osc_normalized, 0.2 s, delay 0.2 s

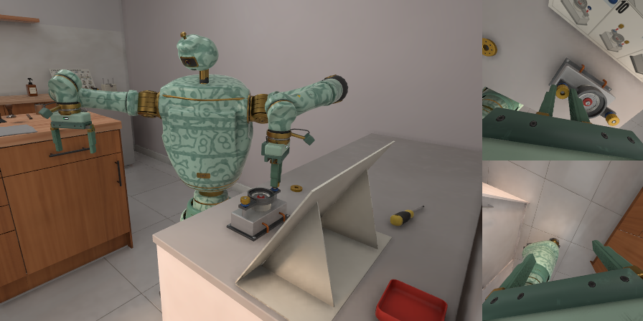R 431 -372 153, 0 0 -100, 0 -100 0, 110. L 505 299 112, 0 0 -100, 97 -26 0, 25. Base. Camera 1318 274 447, -94 -9 -32, -10 99 2

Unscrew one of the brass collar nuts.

[0.000, 0.000, 0.000, 0.000, 0.000, 0.000, -1.00, 0.000, 0.000, 0.000, 0.000, 0.000, 0.000, 0.28, 0.000, 0.000, 0.000]
